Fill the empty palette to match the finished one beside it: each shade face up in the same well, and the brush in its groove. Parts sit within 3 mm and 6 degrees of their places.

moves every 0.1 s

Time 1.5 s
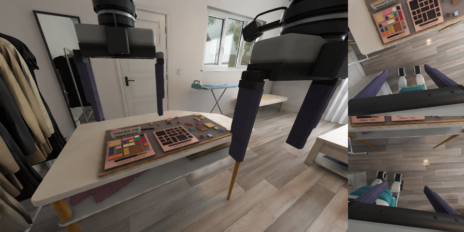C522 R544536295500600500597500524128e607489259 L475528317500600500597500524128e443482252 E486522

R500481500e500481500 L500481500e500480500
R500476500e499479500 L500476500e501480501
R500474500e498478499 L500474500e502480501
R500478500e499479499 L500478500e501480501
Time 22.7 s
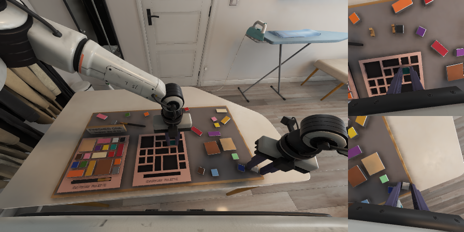C550 R580621285500600500589500455030e637541238 L498621312500600500600500508028e437511300 E500550

hold
hold
R500498500 L500498500
R500492500500500500492 L500491500
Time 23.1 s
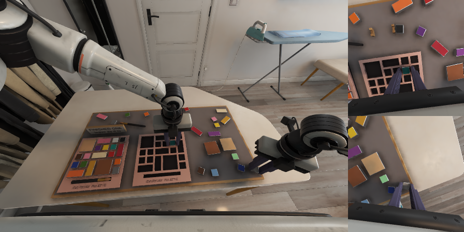C550 R580621285500600500589500455024e637541238 L498620311500600500600500508032e437511300 E500550

R497486501500499500500 L497487500
R492483503500498500500 L492491499
R483486507500497500500 L483494499500500500490
R473491512500495500500 L472492499
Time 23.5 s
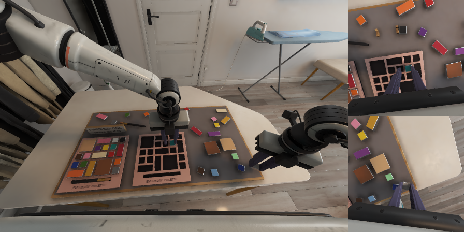C550 R576615286500600500590500457024e636541242 L495616311500600500600500508032e432508299 E500550

R463495516500493500500 L461489497e466487489
R454495520500491500500 L452488496e458485484
R448496523500490500500 L446487496e446496481
R444497524500489500500 L443488495e436510477
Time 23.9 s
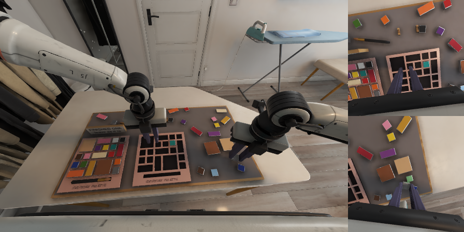C550 R557613295500600500595500469024e626550266 L475611310501600501600499508022e413504292 E500550

R442498525501489500500 L441488495e435516471
R442499525501489500500 L440489495e437520464
R442500525501489501500 L440490496e443522459
R442502524501489501500 L439492496e449526455
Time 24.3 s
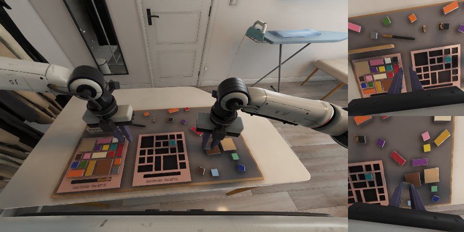C550 R531612305501600499599499486024e603555289 L449606307501600501600499508022e385512276 E500550

R443503524501489501500 L441493496
R445503523501489501500 L443495496e466526455
R452504521501490501500 L449497496e475523460
R459505518501492501500 L456498496
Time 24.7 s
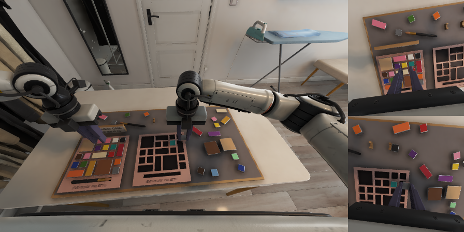C550 R508614315501600500600499502024e580555299 L425604305501600500600499508022e369523255 E500550

R469505514501494501500 L467498498
R480504510501496501500 L478499499
R489502506 L488500499
R496501502
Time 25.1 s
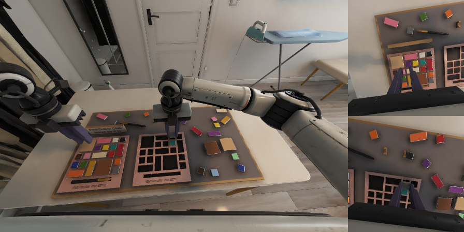C550 R498615319500600500600500508024e570555301 L414603305501600500600499508022e366527247 E500550

L499500500
hold
hold
hold
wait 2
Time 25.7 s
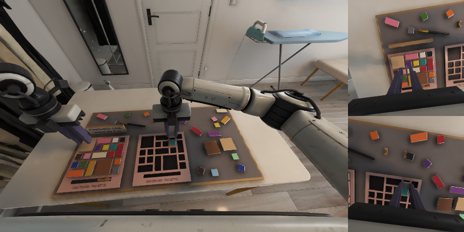C550 R498615319500600500600500508024e570555301 L414603305500600500600500508022e366527247 E500550

R501504501
R501507501499499500500
R500508500
R499507500500500500500
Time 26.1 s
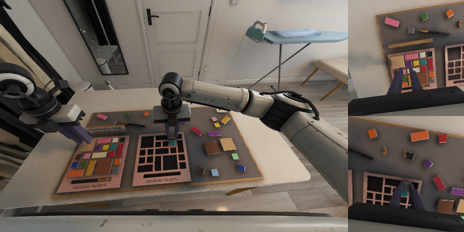C550 R498618320500600499600500509024e570556301 L414603305500600500600500508022e366527247 E500550

R500507500
R500506500
R500504500
hold
